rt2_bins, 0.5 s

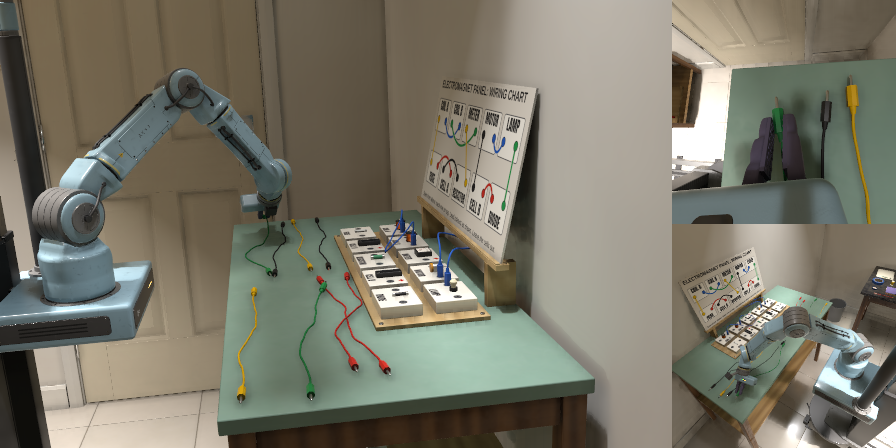R 478 455 847, -14 71 -69, 98 18 -1, 11. Base. Camera 468 -1476 1304, 11 96 -25, 99 -12 -6

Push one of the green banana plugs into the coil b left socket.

0 181 72 164 79 117 179 255 128 128 128
